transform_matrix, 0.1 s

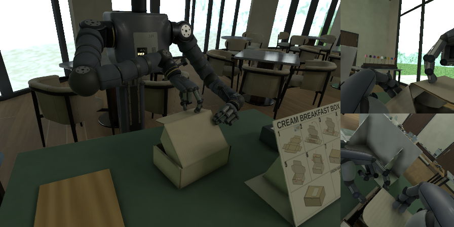R 463 19 975, 21 5 -98, 95 24 22, 44, tips 15 17 124, 23 76 125, 6 76 124, -10 40 60, -21 40 54. L 524 87 925, 2 -89 -46, -75 29 -59, 49, tips 15 -15 124, 24 -79 125, 7 -79 125, -10 -40 66, -22 -39 60. Base. Camera 1042 -454 1311, -75 49 -44, 53 85 3
right matrix: -0.240 0.948 0.209 0.463 0.971 0.235 0.049 0.019 -0.003 0.215 -0.977 0.975; gripper: 0.044; thumb: 0.015 0.017 0.124; index: 0.023 0.076 0.125; middle: 0.006 0.076 0.124; ring: -0.010 0.040 0.060; little: -0.021 0.040 0.054
left matrix: -0.657 -0.753 0.025 0.524 -0.364 0.289 -0.886 0.087 0.660 -0.591 -0.464 0.925; gripper: 0.049; thumb: 0.015 -0.015 0.124; index: 0.024 -0.079 0.125; middle: 0.007 -0.079 0.125; ring: -0.010 -0.040 0.066; little: -0.022 -0.039 0.060
base: 0.000 0.000 0.000

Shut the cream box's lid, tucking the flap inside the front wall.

right matrix: -0.240 0.950 0.202 0.464 0.971 0.236 0.046 0.019 -0.004 0.207 -0.978 0.973; gripper: 0.053; thumb: 0.015 0.012 0.124; index: 0.024 0.082 0.125; middle: 0.006 0.082 0.125; ring: -0.010 0.040 0.066; little: -0.021 0.040 0.060
left matrix: -0.747 -0.665 0.025 0.542 -0.357 0.368 -0.858 0.111 0.561 -0.650 -0.512 0.928; gripper: 0.047; thumb: 0.016 -0.016 0.124; index: 0.024 -0.077 0.125; middle: 0.007 -0.078 0.125; little: -0.021 -0.039 0.060
